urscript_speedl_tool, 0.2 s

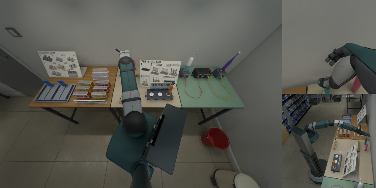R -217 689 960, -56 76 33, 51 0 86, 50, tips 15 14 124, 24 79 126, 6 80 126. Base. Head -64 57. Camera 895, 0 84 54, 100 0 0

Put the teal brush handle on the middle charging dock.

speedl(in_tool([-0.014, 0.001, 0.018, 0.00, 0.00, 0.00]), a=5)
rq_move(122)
set_thumb([0.000, 0.000, 0.000])
set_index([0.000, 0.000, 0.000])
set_middle([0.000, 0.000, 0.000])
set_base([0.000, 0.000, 0.00])
set_head([0.00, 0.00])
